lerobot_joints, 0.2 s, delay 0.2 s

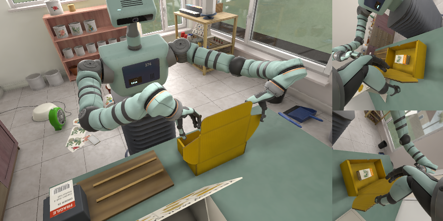R joints 88 28 -35 71 127 -105 -30, 578 17 1009, 24 14 -96, -40 92 3, 53, tips 13 7 105, 18 72 105, 3 72 105. L joints 76 53 -27 60 154 -133 -51, 601 267 972, 25 -16 -96, 53 85 -1, 53, tips 13 -7 104, 18 -72 105, 4 -72 105. Torso joints 173. Base. Camera 1004 -216 1467, -75 27 -60, 41 91 -9
{"right_j1.pos": 88.3, "right_j2.pos": 28.3, "right_j3.pos": -34.7, "right_j4.pos": 70.8, "right_j5.pos": 126.5, "right_j6.pos": -105.2, "right_j7.pos": -29.5, "right_grip.pos": 65, "right_thumb_x.pos": 12.9, "right_thumb_y.pos": 6.7, "right_thumb_z.pos": 104.7, "right_index_x.pos": 17.8, "right_index_y.pos": 72.1, "right_index_z.pos": 105.4, "right_middle_x.pos": 3.0, "right_middle_y.pos": 71.6, "right_middle_z.pos": 105.4, "left_j1.pos": 76.3, "left_j2.pos": 52.8, "left_j3.pos": -26.8, "left_j4.pos": 59.8, "left_j5.pos": 153.9, "left_j6.pos": -133.4, "left_j7.pos": -51.4, "left_grip.pos": 66, "left_thumb_x.pos": 12.8, "left_thumb_y.pos": -6.7, "left_thumb_z.pos": 104.3, "left_index_x.pos": 17.6, "left_index_y.pos": -72.2, "left_index_z.pos": 105.4, "left_middle_x.pos": 3.5, "left_middle_y.pos": -72.1, "left_middle_z.pos": 105.1, "t1.pos": 173.2, "forward.pos": 0.0, "left.pos": 0.0, "turn_left.pos": 0.0}

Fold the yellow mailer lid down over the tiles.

{"right_j1.pos": 91.0, "right_j2.pos": 23.2, "right_j3.pos": -33.9, "right_j4.pos": 56.4, "right_j5.pos": 129.2, "right_j6.pos": -110.9, "right_j7.pos": -43.7, "right_grip.pos": 65, "right_thumb_x.pos": 13.1, "right_thumb_y.pos": 6.4, "right_thumb_z.pos": 104.7, "right_index_x.pos": 17.7, "right_index_y.pos": 72.3, "right_index_z.pos": 105.4, "right_middle_x.pos": 3.0, "right_middle_y.pos": 71.8, "right_middle_z.pos": 105.4, "left_j1.pos": 76.3, "left_j2.pos": 52.8, "left_j3.pos": -26.8, "left_j4.pos": 59.8, "left_j5.pos": 153.9, "left_j6.pos": -133.4, "left_j7.pos": -51.4, "left_grip.pos": 66, "left_thumb_x.pos": 12.9, "left_thumb_y.pos": -6.4, "left_thumb_z.pos": 104.3, "left_index_x.pos": 18.1, "left_index_y.pos": -72.6, "left_index_z.pos": 105.4, "left_middle_x.pos": 3.6, "left_middle_y.pos": -72.4, "left_middle_z.pos": 105.0, "t1.pos": 173.2, "forward.pos": 0.0, "left.pos": 0.0, "turn_left.pos": 0.0}
